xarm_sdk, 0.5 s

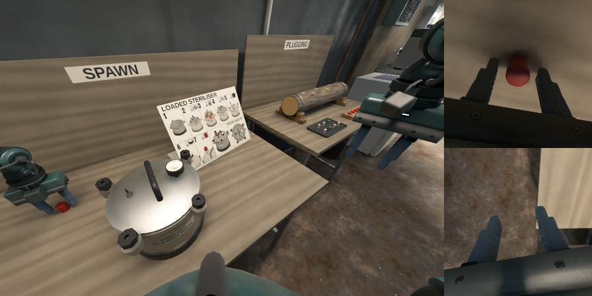R 344 -331 270, 0 0 -100, 74 67 0, 44. L 423 524 24, 0 0 -100, 50 -87 0, 48. Base. Camera 116 -4 479, 80 -4 -61, -5 -100 0
right.set_servo_cartesian([344.4, -330.5, 269.7, -179.8, -0.1, 132.0])
right.set_gripper_position(339)
left.set_servo_cartesian([422.8, 523.7, 23.6, 180.0, 0.1, 30.1])
left.set_gripper_position(372)
base.move(0.0, 0.0, 0.0)

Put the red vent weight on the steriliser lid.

right.set_servo_cartesian([344.5, -330.4, 269.6, -179.8, -0.1, 132.0])
left.set_servo_cartesian([422.8, 523.2, 18.9, 180.0, 0.1, 30.0])
left.set_gripper_position(348)
